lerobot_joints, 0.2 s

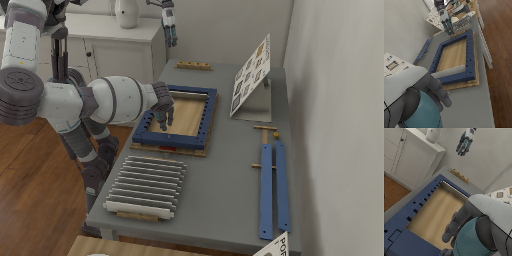R joints 72 69 -89 117 106 -43 -61, 465 -210 911, 1 9 -100, 0 100 9, 12, tips 21 42 153, 29 74 154, 6 74 154. L joints 45 107 -69 128 122 -32 -67, 342 432 993, 1 0 -100, -46 89 0, 50, tips 22 -23 153, 29 -93 155, 6 -93 154. Torso joints 556. Base. Camera 757 -1329 1736, -13 80 -59, 99 16 0
{"right_j1.pos": 71.6, "right_j2.pos": 69.1, "right_j3.pos": -89.4, "right_j4.pos": 116.6, "right_j5.pos": 106.3, "right_j6.pos": -42.9, "right_j7.pos": -60.7, "right_grip.pos": 10, "right_thumb_x.pos": 21.1, "right_thumb_y.pos": 41.7, "right_thumb_z.pos": 152.6, "right_index_x.pos": 29.5, "right_index_y.pos": 74.3, "right_index_z.pos": 154.1, "right_middle_x.pos": 5.8, "right_middle_y.pos": 74.4, "right_middle_z.pos": 154.3, "left_j1.pos": 45.5, "left_j2.pos": 106.7, "left_j3.pos": -68.7, "left_j4.pos": 128.1, "left_j5.pos": 122.2, "left_j6.pos": -31.6, "left_j7.pos": -66.5, "left_grip.pos": 42, "left_thumb_x.pos": 21.5, "left_thumb_y.pos": -23.0, "left_thumb_z.pos": 152.7, "left_index_x.pos": 29.3, "left_index_y.pos": -92.7, "left_index_z.pos": 154.7, "left_middle_x.pos": 5.5, "left_middle_y.pos": -93.3, "left_middle_z.pos": 154.1, "t1.pos": 555.7, "forward.pos": 0.0, "left.pos": 0.0, "turn_left.pos": 0.0}

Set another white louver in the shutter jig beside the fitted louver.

{"right_j1.pos": 71.9, "right_j2.pos": 73.2, "right_j3.pos": -88.7, "right_j4.pos": 115.3, "right_j5.pos": 104.8, "right_j6.pos": -48.1, "right_j7.pos": -62.3, "right_grip.pos": 10, "right_thumb_x.pos": 21.3, "right_thumb_y.pos": 41.8, "right_thumb_z.pos": 152.6, "right_index_x.pos": 29.5, "right_index_y.pos": 74.4, "right_index_z.pos": 154.1, "right_middle_x.pos": 5.9, "right_middle_y.pos": 73.5, "right_middle_z.pos": 154.3, "left_j1.pos": 45.4, "left_j2.pos": 106.7, "left_j3.pos": -68.6, "left_j4.pos": 128.1, "left_j5.pos": 122.0, "left_j6.pos": -31.7, "left_j7.pos": -66.4, "left_grip.pos": 42, "left_thumb_x.pos": 21.6, "left_thumb_y.pos": -23.1, "left_thumb_z.pos": 152.8, "left_index_x.pos": 29.3, "left_index_y.pos": -92.6, "left_index_z.pos": 154.7, "left_middle_x.pos": 5.6, "left_middle_y.pos": -93.3, "left_middle_z.pos": 154.1, "t1.pos": 555.5, "forward.pos": 0.0, "left.pos": 0.0, "turn_left.pos": 0.0}
